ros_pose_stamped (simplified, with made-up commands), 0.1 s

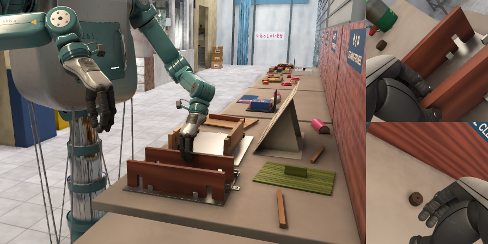R 489 -297 271, 0 0 -100, 99 -16 0, 25, tips 15 27 124, 21 67 125, 4 67 125. L 407 106 70, 0 0 -100, -35 94 0, 10, tips 15 -35 124, 21 -59 125, 4 -60 125. Base. Camera 1076 -741 456, -61 75 -25, 77 63 0
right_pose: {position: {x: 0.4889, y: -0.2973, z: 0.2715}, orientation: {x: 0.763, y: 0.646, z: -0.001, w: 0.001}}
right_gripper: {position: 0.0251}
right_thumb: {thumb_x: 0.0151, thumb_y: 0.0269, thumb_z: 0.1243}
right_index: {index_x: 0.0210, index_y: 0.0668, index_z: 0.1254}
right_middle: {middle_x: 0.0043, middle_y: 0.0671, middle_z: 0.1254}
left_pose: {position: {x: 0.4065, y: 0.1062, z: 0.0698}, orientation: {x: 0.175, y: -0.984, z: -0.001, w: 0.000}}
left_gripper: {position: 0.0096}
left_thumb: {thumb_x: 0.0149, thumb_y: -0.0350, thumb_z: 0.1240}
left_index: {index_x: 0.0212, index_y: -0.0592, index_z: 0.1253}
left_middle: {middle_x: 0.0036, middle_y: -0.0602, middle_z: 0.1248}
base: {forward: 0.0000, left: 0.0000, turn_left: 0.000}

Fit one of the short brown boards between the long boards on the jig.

right_pose: {position: {x: 0.4888, y: -0.2973, z: 0.2716}, orientation: {x: 0.763, y: 0.646, z: -0.001, w: 0.001}}
right_gripper: {position: 0.0254}
right_thumb: {thumb_x: 0.0152, thumb_y: 0.0266, thumb_z: 0.1244}
right_middle: {middle_x: 0.0043, middle_y: 0.0673, middle_z: 0.1254}
left_pose: {position: {x: 0.4064, y: 0.1072, z: 0.0878}, orientation: {x: 0.175, y: -0.984, z: -0.001, w: -0.001}}
left_gripper: {position: 0.0000}
left_thumb: {thumb_x: 0.0170, thumb_y: -0.0543, thumb_z: 0.1168}
left_index: {index_x: 0.0203, index_y: -0.0452, index_z: 0.1200}
left_middle: {middle_x: 0.0040, middle_y: -0.0542, middle_z: 0.1224}
